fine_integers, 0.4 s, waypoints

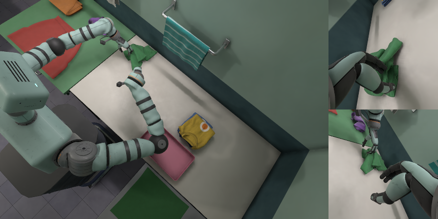R 538 -81 161, 7 5 -100, 81 57 9, 40, tips 12 13 104, 18 65 105, 3 66 105. L 658 149 42, 0 0 -100, -41 91 -1, 36, tips 12 -15 105, 18 -63 106, 3 -64 105. Base. Camera 232 -432 1037, 29 13 -95, 66 -75 10
53829,-8065,16097,14266,27530,1199,3978,1244,1315,10436,1764,6529,10515,298,6577,10518,65807,14901,4224,-6611,30675,-70,3602,1235,-1487,10484,1798,-6335,10554,304,-6363,10538,0,0,0

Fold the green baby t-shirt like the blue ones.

53819,-8082,16100,14264,27532,1198,3960,1259,1294,10437,1760,6514,10514,301,6585,10514,66258,14825,2361,-4044,31149,-87,3623,1235,-1462,10484,1731,-6332,10581,307,-6383,10543,-3,-3,4
